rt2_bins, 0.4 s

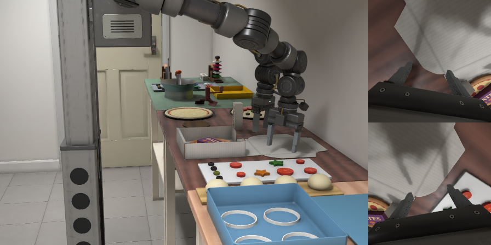R 569 -116 42, -10 1 -100, 71 -70 -7, 85. L 553 129 42, -9 -2 -100, -61 -79 7, 85. Base. Camera 111 -1696 539, 8 97 -25, 100 -8 0

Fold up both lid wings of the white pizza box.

0 128 129 112 128 131 124 58 129 127 112 128 133 131 58 128 128 128
